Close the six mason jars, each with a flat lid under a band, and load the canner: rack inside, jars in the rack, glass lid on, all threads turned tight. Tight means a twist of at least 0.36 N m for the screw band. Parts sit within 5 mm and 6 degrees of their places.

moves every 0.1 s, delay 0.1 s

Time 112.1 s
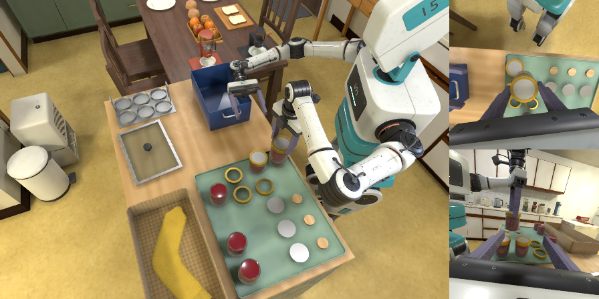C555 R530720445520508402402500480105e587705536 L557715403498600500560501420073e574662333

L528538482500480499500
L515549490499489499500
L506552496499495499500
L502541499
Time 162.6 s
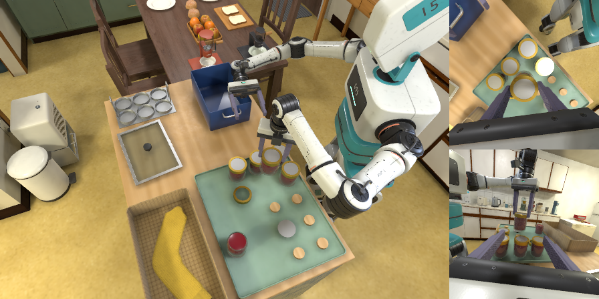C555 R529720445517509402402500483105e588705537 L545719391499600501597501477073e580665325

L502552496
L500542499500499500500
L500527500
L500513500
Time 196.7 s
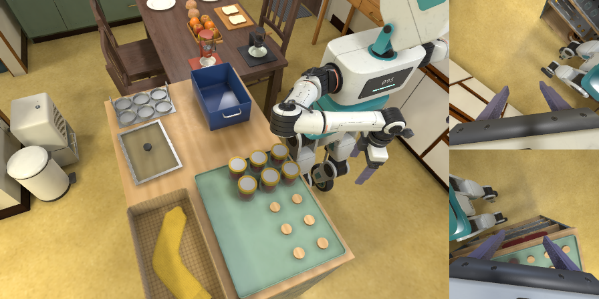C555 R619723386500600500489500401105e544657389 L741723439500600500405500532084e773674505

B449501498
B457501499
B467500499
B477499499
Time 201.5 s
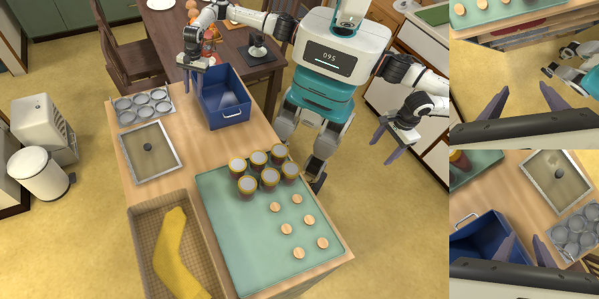C555 R464728487493598482408501539048e497675567 L648723400500600500472500596084e720674412

R438503513496523505500
R439504513496523505500
R439504513496523505500
R438504513496523505500
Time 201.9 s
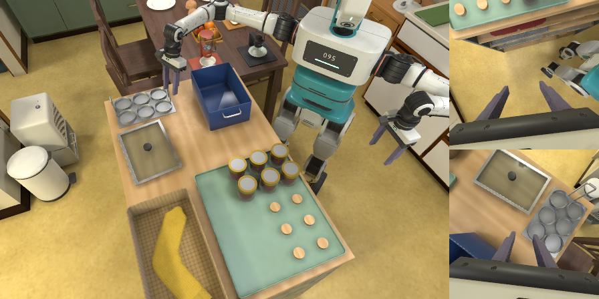C555 R437731493482596480427501569048e496674565 L648723400500600500472500596084e720674412

R440509512497522505500
R445516511498520505500e492496470
R456527508498516505500
R468534504499512505500
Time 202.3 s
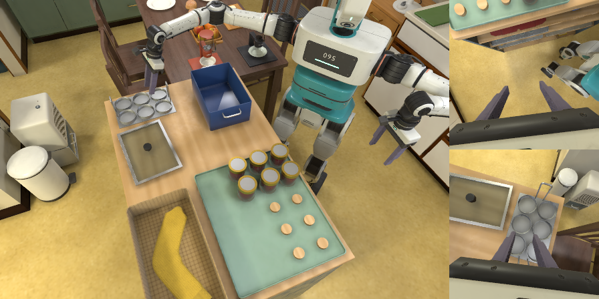C555 R412736500471594484453501588048e493673555 L648723400500600500472500596084e720674412

R482536502500507503500
R492530499
R497517497
hold
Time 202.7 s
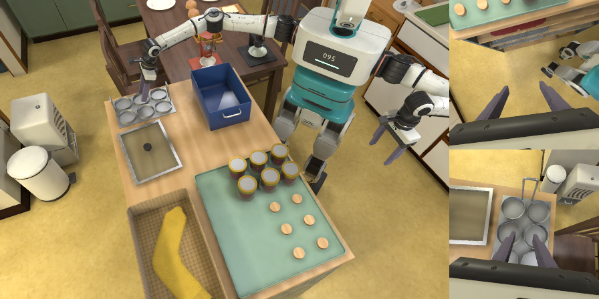C555 R403750502466593487464500593048e491678547 L648723400500600500472500596084e720674412

R500500498
hold
R500502500
R497511498
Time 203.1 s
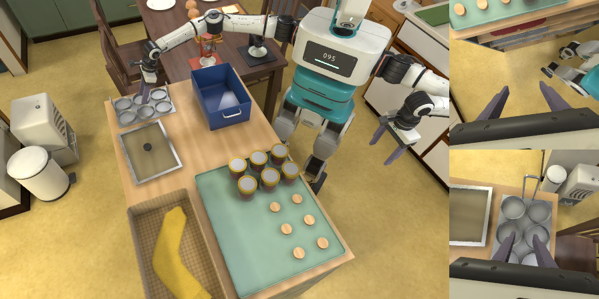C555 R403751502465593487464500593048e491678547 L648723400500600500472500596084e720674412

R495521497499499500500
R496525497
R498522499
R499513500
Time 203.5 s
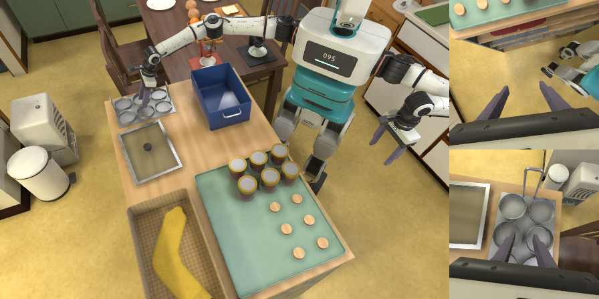C555 R401759501466593486463501593048e491682543 L648723400500600500472500596084e720674412

R500505500500500501460
R500501499500500500460
R500500500500500500460
hold
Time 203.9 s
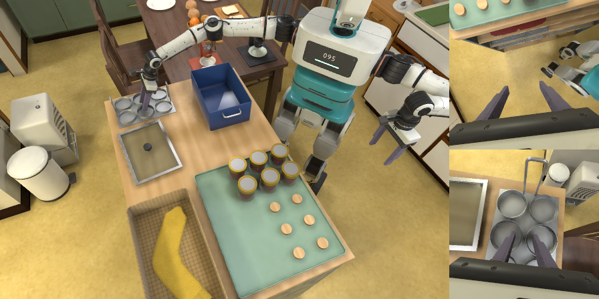C555 R401762501465593486463500593048e491683542 L648723400500600500472500596084e720674412

hold
R500500500500500500471
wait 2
R500497500
R500486500
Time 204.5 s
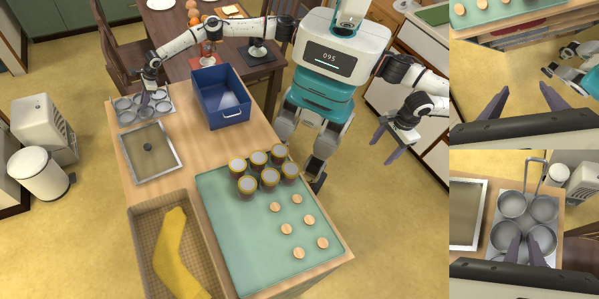C555 R401762501465593486463500593021e491683542 L648723400500600500472500596084e720674412

R499469500
R500451500
R503439500500499500500
R510439500500496500500
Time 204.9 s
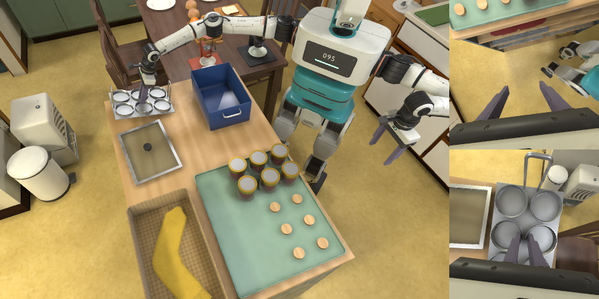C555 R401751501465593486463500593021e491679545 L648723400500600500472500596084e720674411

R519447500500491500500
R534461501499484500500
R549473502499478500500
R560488501499472500500
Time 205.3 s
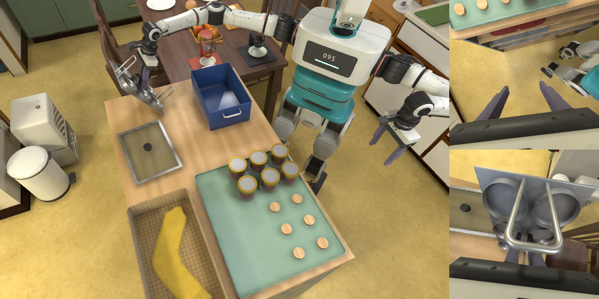C555 R409729501467593482451499587002e493672556 L648723400500600500472500596084e720674411

R552499502500476499500
R527502501500487498500
hold
hold
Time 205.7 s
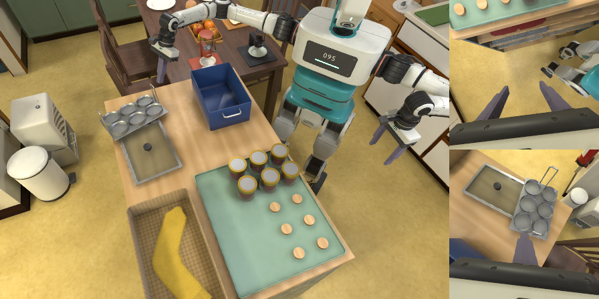C555 R429725502473592472427499568000e499677572 L648723400500600500472500596084e720674411

hold
R500500500500500500540
R500500500500500500540
R500500500500500500540
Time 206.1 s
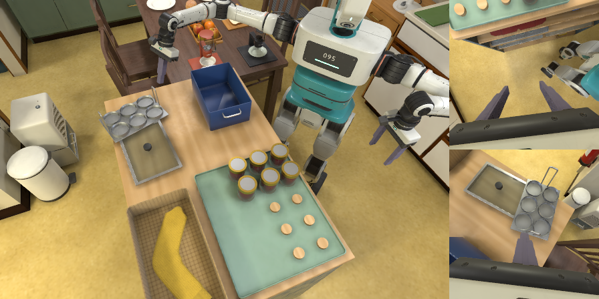C555 R429725502474593472426500568000e499677572 L648723400500600500472500596084e720674412

R500500500500500500540
R500500500500500500540
R500500500500500500528
hold
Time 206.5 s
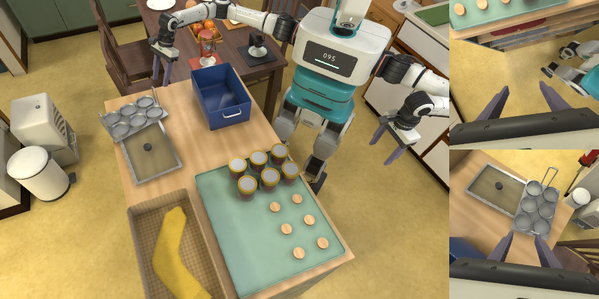C555 R429725501474593472426500568068e499677572 L648723400500600500472500596084e720674412

hold
hold
R493501502504503496500
R483503505509508492500
R478509504510510489500
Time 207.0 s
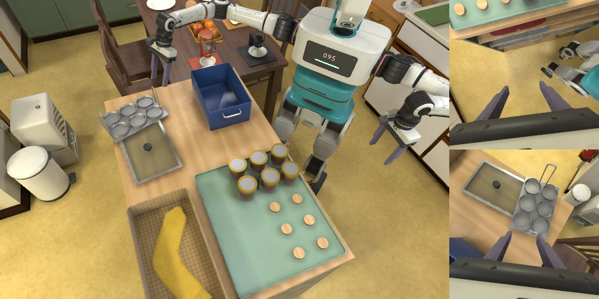C555 R427725502477595477429500570068e498676569 L648723400500600500472500596084e720674412

R479515504510510489500
R485520503507507493500
R493526502504504497500
R498527502
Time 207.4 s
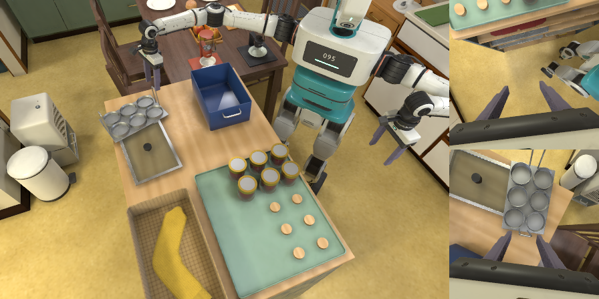C555 R419733504489599490438501579068e492671548 L648723400500600500472500596084e720674412

R499524500
R499516500
R500507500500500500467
hold
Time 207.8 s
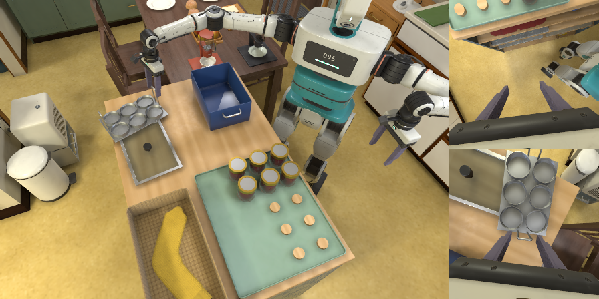C555 R419741504489599491439500579068e491675547 L648723400500600500472500596084e720674412

hold
hold
hold
hold
R500500500500500500491
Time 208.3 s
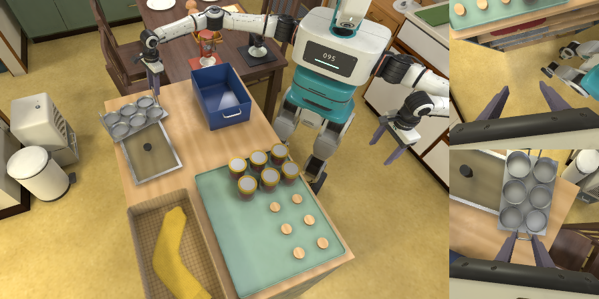C555 R419742504489599491439500579042e491675547 L648723400500600500472500596084e720674412

R503499501500501501500
R509497504500502501500
R515496508501504500500
R521496510500506500500
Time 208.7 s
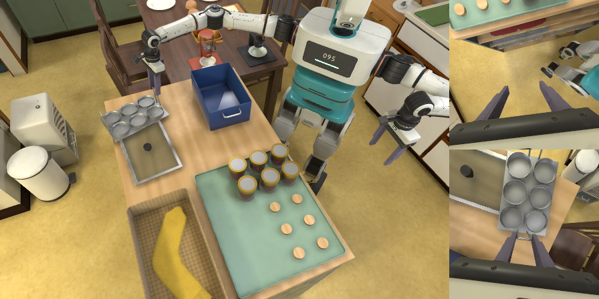C555 R421741505489599491440500580042e492675551 L648723400500600500472500596084e720674412

R525499512500507500500
R526499513500506499500
R526500512501506499500
R526501511501506499500
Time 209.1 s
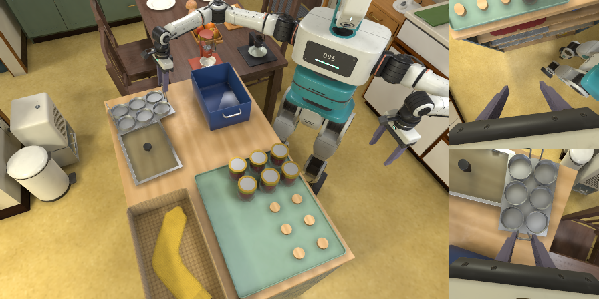C555 R431740510487599492448500586041e496676565 L648723400500600500472500596084e720674411

R526501512500506499500
R526502513501507499500
R525502512501507500500
R525502511501506500500
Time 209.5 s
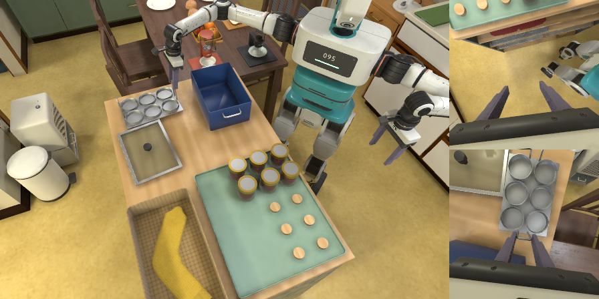C555 R442741515487599493458501591041e501679575 L648723400500600500472500596084e720674411

R522502510500505499500
R516504508501504499500
R510504505501503499500
hold
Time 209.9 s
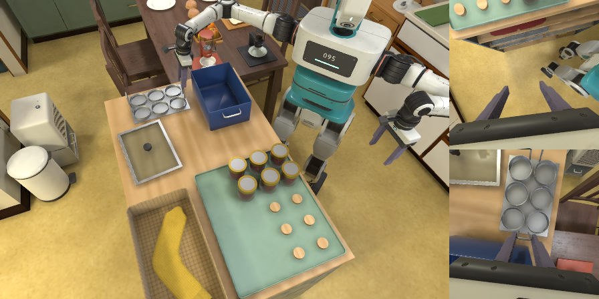C555 R451742519486599495465500594041e505682583 L648723400500600500472500596084e720674411

R502501501
hold
hold
R500499500
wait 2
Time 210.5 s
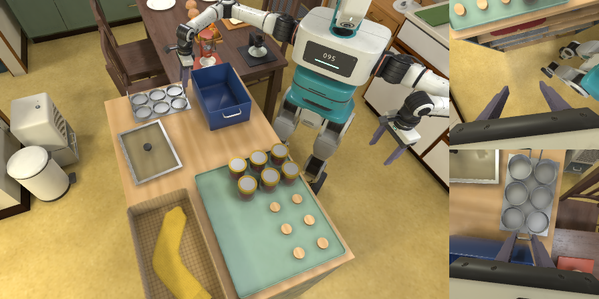C555 R452743519486599495466500594041e506682583 L648723400500600500472500596084e720674412

hold
R500500500500500500536
hold
hold
hold
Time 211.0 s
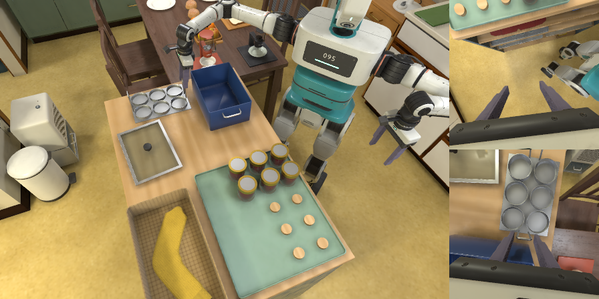C555 R452743519487599495466500594064e506682583 L648723400500600500472500596084e720674412

hold
hold
R499500499500501500500
R493502497500510501500
R485505495500522501500
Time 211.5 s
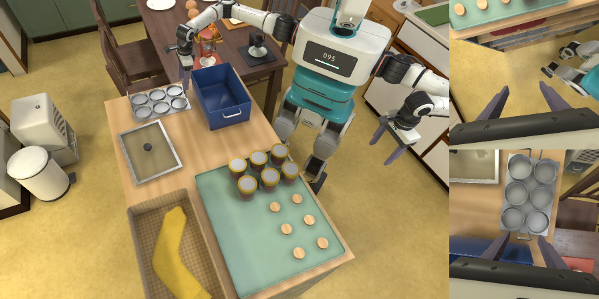C555 R452743519487599495467500594077e506682583 L648723400500600500472500596084e720674412

R475508492500535502500
R468508489500545503500
R464508487500550503500
R463508487501551503500
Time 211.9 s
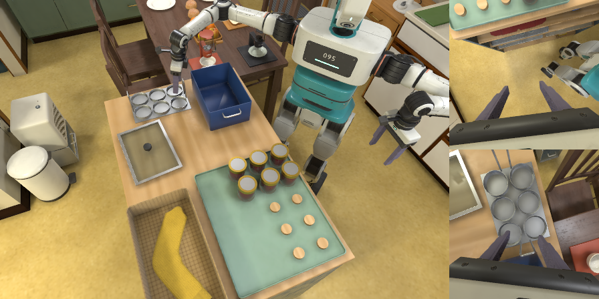C555 R442746516484599503516500599077e500679573 L648723400500600500472500596084e720674412

R466508488502547503500e483492446
R470507489502543503500
R473506490502538503500
R478507492502531502500
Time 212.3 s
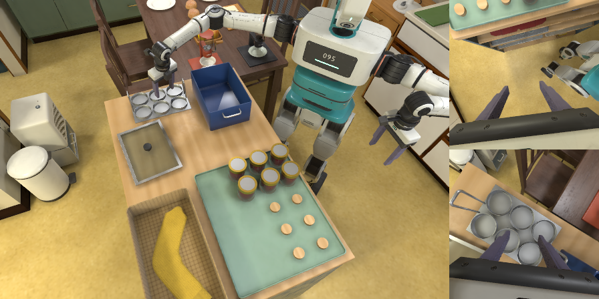C555 R427749511488598516577500563077e492677550 L648723400500600500472500596084e720674412

R484506494501522501500
R492503497500511501500
hold
hold
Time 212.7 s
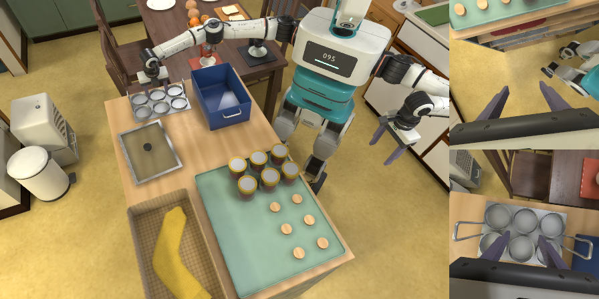C555 R421752508493598521594499533077e491679530 L648723400500600500472500596084e720674411

hold
R499512501
R499523501
R500526501
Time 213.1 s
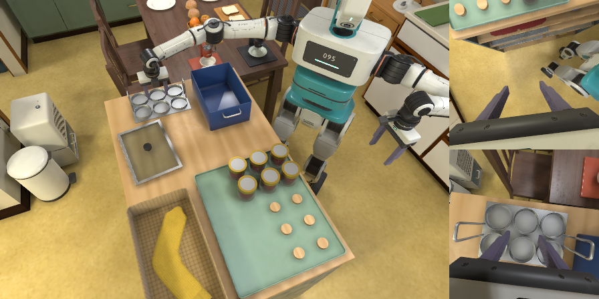C555 R420752508492598521594500533077e491680531 L648723400500600500472500596084e720674411

R500522500
R500513500
R500505499500500501460
R500501500500500500460
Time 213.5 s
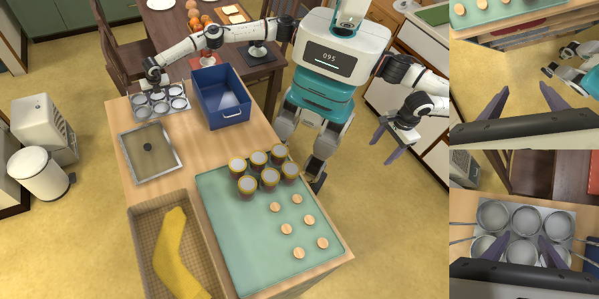C555 R420762509493597521594500534077e491684529 L648723400500600500472500596084e720674411

R500500501500499500460
R500500500500500500468
hold
hold
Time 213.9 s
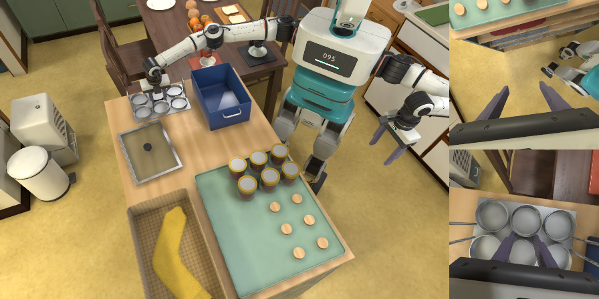C555 R420763509492597521594500534050e491684530 L648723400500600500472500596084e720674411

R500497500
R500485500
R500469500
R500450499
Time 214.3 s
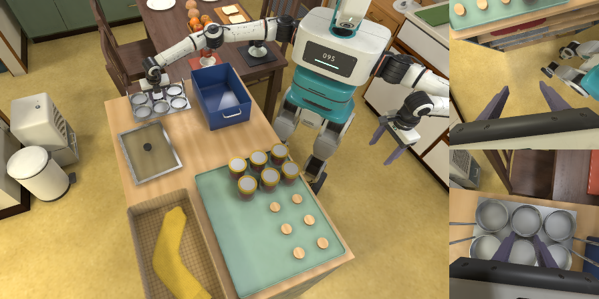C555 R420761509492597521594500534049e491683530 L647723400500600500472500596084e720674411

R501437499500499500500
R503437500
R506446500500497500500
R515463499500491500500
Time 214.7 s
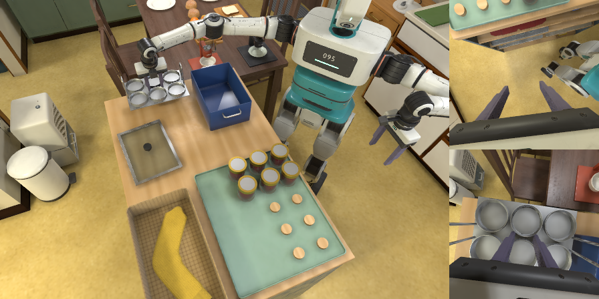C555 R421737508492597521594500535049e491673532 L648723400500600500472500596084e720674411

R524478499500486500500
R529485500500483500500
R537490499500479499500
R545495498500475499500
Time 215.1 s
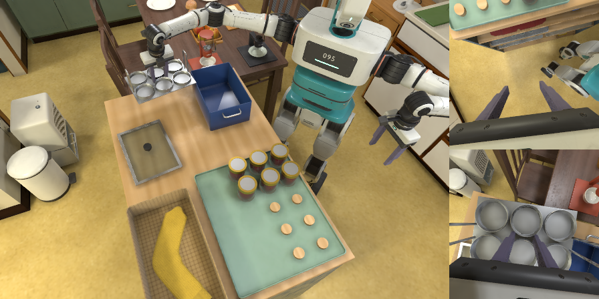C555 R430725508487597519585501552049e492669547 L648723400500600500472500596084e720674411

R551499497500471499500
R559500497501466499500
R566501497501462498500
R569502497500461498500
